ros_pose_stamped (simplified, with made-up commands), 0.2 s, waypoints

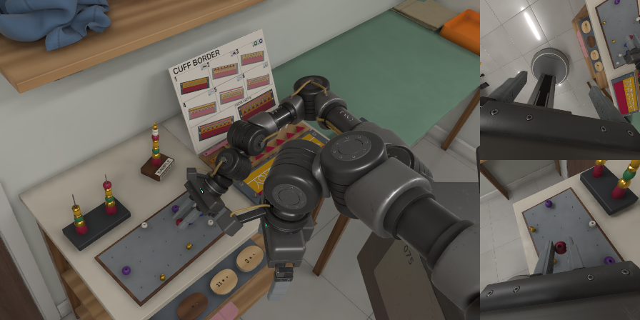R 521 -370 104, 63 33 -70, 45 -89 -1, 21. L 382 -56 446, 0 0 -100, 0 -100 0, 110. Base. Camera 536 291 1060, -15 -67 -73, -99 9 12
right_pose: {position: {x: 0.5207, y: -0.3703, z: 0.1039}, orientation: {x: -0.898, y: -0.215, z: -0.373, w: 0.092}}
right_gripper: {position: 0.0212}
left_pose: {position: {x: 0.3821, y: -0.0560, z: 0.4462}, orientation: {x: -1.000, y: 0.000, z: 0.000, w: 0.001}}
left_gripper: {position: 0.1100}
base: {forward: 0.0000, left: 0.0000, turn_left: 0.000}

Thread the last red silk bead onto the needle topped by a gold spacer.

right_pose: {position: {x: 0.6402, y: -0.3812, z: 0.1639}, orientation: {x: -0.923, y: -0.046, z: -0.381, w: 0.022}}
right_gripper: {position: 0.0153}
left_pose: {position: {x: 0.3819, y: -0.0555, z: 0.4461}, orientation: {x: -1.000, y: 0.000, z: 0.000, w: 0.000}}
base: {forward: 0.0002, left: -0.0001, turn_left: 0.000}
